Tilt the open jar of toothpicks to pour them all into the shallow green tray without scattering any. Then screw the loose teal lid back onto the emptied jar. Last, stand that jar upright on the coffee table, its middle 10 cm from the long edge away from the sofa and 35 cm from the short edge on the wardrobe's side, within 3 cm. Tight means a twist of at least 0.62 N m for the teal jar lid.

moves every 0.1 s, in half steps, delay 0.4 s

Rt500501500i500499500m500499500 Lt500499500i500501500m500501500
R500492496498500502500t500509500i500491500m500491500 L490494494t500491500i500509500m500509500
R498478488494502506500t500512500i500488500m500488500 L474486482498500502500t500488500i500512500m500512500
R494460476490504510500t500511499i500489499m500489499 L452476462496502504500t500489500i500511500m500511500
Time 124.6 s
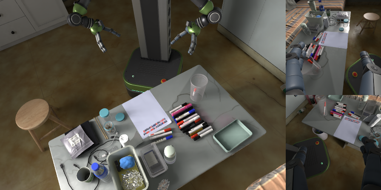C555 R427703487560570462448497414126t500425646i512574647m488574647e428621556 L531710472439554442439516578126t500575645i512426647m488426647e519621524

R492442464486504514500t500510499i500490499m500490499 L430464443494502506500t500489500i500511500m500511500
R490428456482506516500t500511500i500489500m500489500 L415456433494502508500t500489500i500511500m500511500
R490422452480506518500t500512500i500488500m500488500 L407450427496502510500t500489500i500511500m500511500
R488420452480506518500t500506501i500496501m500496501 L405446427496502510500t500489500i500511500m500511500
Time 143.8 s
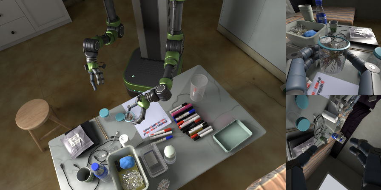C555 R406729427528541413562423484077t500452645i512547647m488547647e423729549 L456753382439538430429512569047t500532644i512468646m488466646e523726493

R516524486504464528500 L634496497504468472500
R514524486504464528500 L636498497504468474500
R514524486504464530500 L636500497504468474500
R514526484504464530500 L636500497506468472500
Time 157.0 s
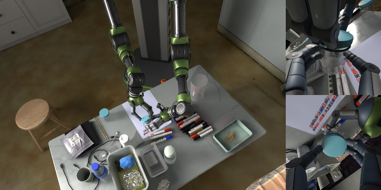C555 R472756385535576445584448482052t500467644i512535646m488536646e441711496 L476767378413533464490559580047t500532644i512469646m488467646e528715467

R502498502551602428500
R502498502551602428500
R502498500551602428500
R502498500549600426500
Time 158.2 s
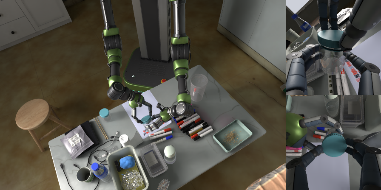C555 R473756384535579450413507451052t500467644i512535646m488535646e430708489 L476767378413533464490559580047t500532644i512469646m488467646e528715467

R498500500516540472500 Lt500474493m500525492
R498500500512526480500
R496500500506516488500
R494500498
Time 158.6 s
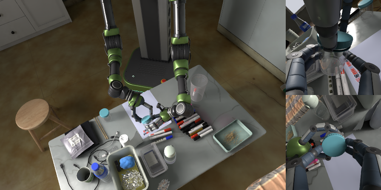C555 R473756384537578450408539493052t500467644i512535646m488535646e428713497 L476767378413534465491559580046t500531644i512469646m488467646e528715467

hold
hold
R494502498510524488500
R494502498518540476500
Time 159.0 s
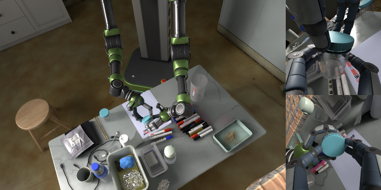C555 R473756385539578450413548507052t500466644i512534646m488535646e428715500 L476767378413534465490559580041t500528644i512472645m488469645e528714466

R494502498516540476500 Lt500478494m500523493
R492502498510526486500
hold
hold
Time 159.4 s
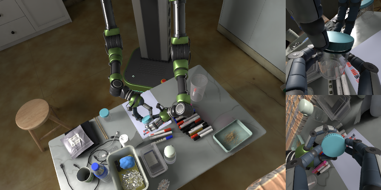C555 R473756384539577450415551514052t500466644i512534647m488534646e428716500 L476767377413533465490559580039t500528644i512473645m488470645e528714466

hold
hold
R492504498510524488500
R492504498518540476500
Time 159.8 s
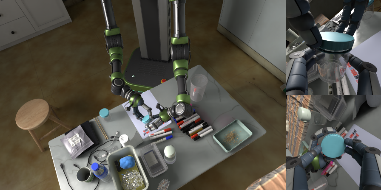C555 R473755384539577449423557527052t500465644i512533647m488534646e428717503 L475767377413534465490559580034t500525644i512475645m488473645e528714466

R492506498518540478500 L506494504498500500500t500477492i500524491m500523492
R494508498512526486500t500530492i500482494 Lt500479493i500524491m500519494
R492508498 Li500524491
Lt500481494i500523491
Lt500480493i500523491
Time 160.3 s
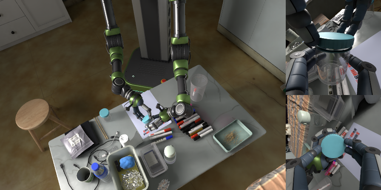C555 R473755384540576449430561537049t500466644i512530646m488534646e428718505 L476767377413534465490558581025t500521643i512478644m488480643e528714466

hold
Lt500479492i500523490m500514495
hold
R492508498506512498500
